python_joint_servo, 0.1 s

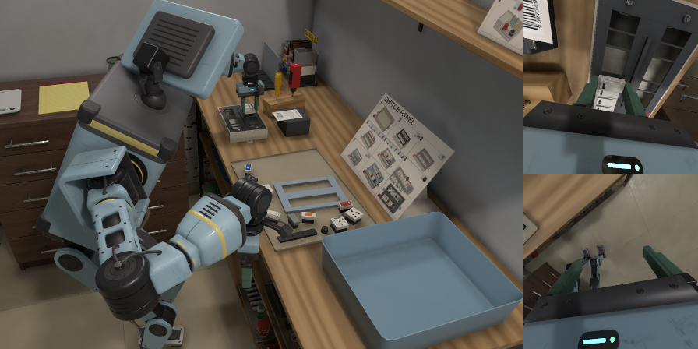R joints 132 72 -92 124 -80 97 -127, 401 -335 193, 0 0 -100, 0 -100 0, 110. L joints 109 98 -90 88 91 -81 -81, 342 674 78, 0 1 -100, -94 -33 -1, 44. Torso joints 398. Base. Camera 435 -1109 1027, -1 81 -59, 100 4 4
right.servo_j([2.296, 1.256, -1.608, 2.166, -1.393, 1.690, -2.221])
right.gripper.move(0.110)
left.servo_j([1.905, 1.713, -1.577, 1.530, 1.588, -1.417, -1.416])
left.gripper.move(0.044)
torso.move(0.398)
base.move(0.000, 0.000, 0.000)

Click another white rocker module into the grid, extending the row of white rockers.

left.servo_j([1.890, 1.707, -1.593, 1.523, 1.592, -1.387, -1.417])
left.gripper.move(0.034)
